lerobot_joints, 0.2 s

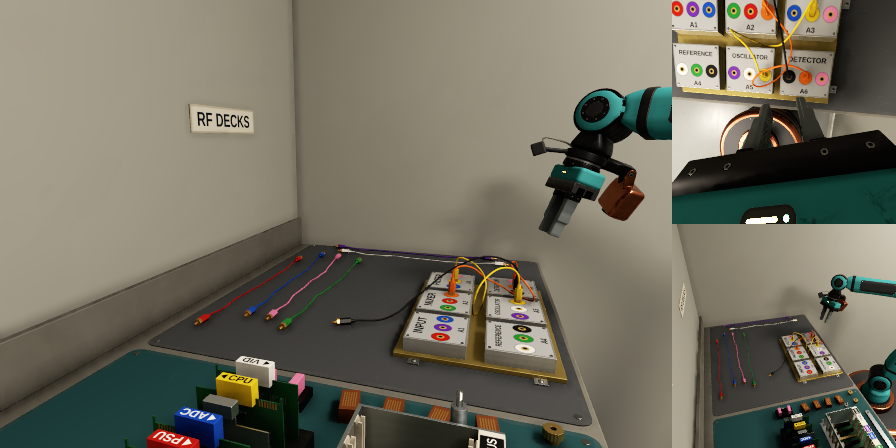R joints 34 -24 115 17 77 126, 421 -172 169, 34 11 -93, 31 -95 0, 32. Base. Camera 520 740 342, 35 -92 -19, -93 -35 -1
{"j1.pos": 34.5, "j2.pos": -24.4, "j3.pos": 114.9, "j4.pos": 16.7, "j5.pos": 76.7, "j6.pos": 125.6, "grip.pos": 29, "forward.pos": 0.0, "left.pos": 0.0, "turn_left.pos": 0.0}

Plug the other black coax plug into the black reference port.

{"j1.pos": 27.4, "j2.pos": -19.1, "j3.pos": 107.6, "j4.pos": 13.5, "j5.pos": 83.8, "j6.pos": 118.2, "grip.pos": 29, "forward.pos": 0.0, "left.pos": 0.1, "turn_left.pos": 0.0}
